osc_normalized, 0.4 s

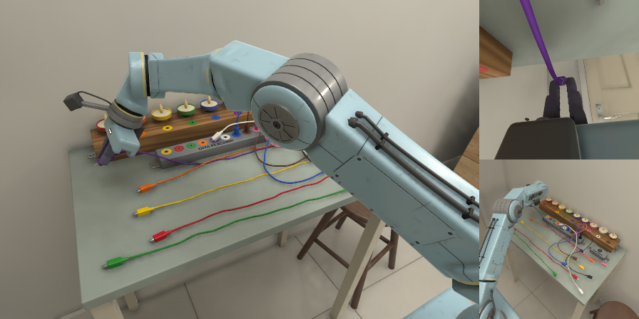R 668 433 874, 4 59 -81, -100 -3 -7, 11. Base. Camera 91 419 1244, 71 -38 -60, -45 -89 2

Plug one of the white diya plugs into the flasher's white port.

[0.045, -0.395, 0.348, -0.599, -0.145, 0.169, 1.00, 0.000, 0.000, 0.000]
